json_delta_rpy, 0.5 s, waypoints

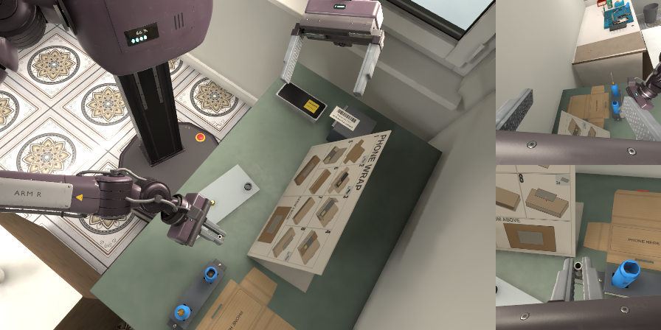R 501 -65 161, 60 45 -66, 60 -80 0, 9. L 441 141 567, 58 -69 -42, -81 -43 -41, 110. Base. Camera 635 -167 974, -29 30 -91, 53 84 10

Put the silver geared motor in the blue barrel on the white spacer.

{"right": {"position": {"x": 57.0, "y": -55.9, "z": 5.7}, "rotation": {"roll": 0.0, "pitch": 0.1, "yaw": 0.7}, "grip": 0.06}, "left": {"position": {"x": 0.0, "y": -0.5, "z": -0.1}, "rotation": {"roll": 0.1, "pitch": 0.0, "yaw": 0.0}}, "base": {"forward": 0.1, "left": 0.0, "turn_left": 0.0}}
